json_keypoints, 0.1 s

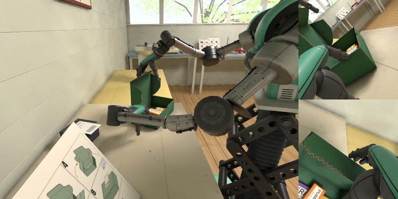R 553 6 222, -2 -1 -100, 100 -4 -2, 96, tips 15 -12 123, 21 106 124, 4 107 125, -13 107 122, -28 104 102. L 498 183 61, 0 -46 -89, 4 89 -46, 96, tips 16 10 124, 23 -104 125, 6 -108 124, -10 -40 66, -22 -39 60. Base. Camera 184 785 470, 39 -83 -40, -91 -42 -1
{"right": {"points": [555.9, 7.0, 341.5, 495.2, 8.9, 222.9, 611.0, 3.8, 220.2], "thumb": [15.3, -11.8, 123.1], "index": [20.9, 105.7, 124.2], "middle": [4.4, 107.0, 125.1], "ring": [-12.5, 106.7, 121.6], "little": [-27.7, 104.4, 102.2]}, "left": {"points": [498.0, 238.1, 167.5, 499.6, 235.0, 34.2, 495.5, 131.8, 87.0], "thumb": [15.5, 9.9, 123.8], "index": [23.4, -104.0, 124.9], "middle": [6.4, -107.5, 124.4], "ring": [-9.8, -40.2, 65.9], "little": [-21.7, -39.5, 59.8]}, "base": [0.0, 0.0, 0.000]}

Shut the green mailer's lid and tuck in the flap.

{"right": {"points": [542.3, 7.8, 336.3, 479.1, 10.5, 219.0, 594.8, 5.4, 213.8], "thumb": [15.2, -11.8, 123.1], "index": [20.8, 105.8, 124.3], "middle": [4.3, 106.9, 125.1], "ring": [-12.5, 106.6, 121.6], "little": [-27.7, 104.5, 102.3]}, "left": {"points": [498.4, 232.8, 157.3, 498.5, 231.7, 26.2, 495.5, 135.3, 69.7], "thumb": [15.6, 10.0, 124.3], "index": [24.0, -99.3, 126.1], "middle": [5.4, -89.0, 126.5], "ring": [-9.9, -40.2, 65.7], "little": [-21.5, -39.5, 60.0]}, "base": [-0.1, 0.0, 0.001]}
